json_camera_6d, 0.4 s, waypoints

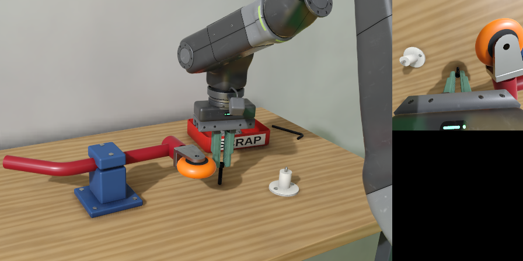R 51 59 985, -4 93 37, -97 6 -25, 11. Base. Camera 476, 4 -93 -37
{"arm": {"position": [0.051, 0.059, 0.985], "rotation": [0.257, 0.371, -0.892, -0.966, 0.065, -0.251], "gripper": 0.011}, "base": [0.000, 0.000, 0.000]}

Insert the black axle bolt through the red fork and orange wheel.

{"arm": {"position": [0.050, 0.057, 0.984], "rotation": [0.258, 0.370, -0.893, -0.965, 0.063, -0.253], "gripper": 0.000}, "base": [0.000, 0.000, 0.000]}
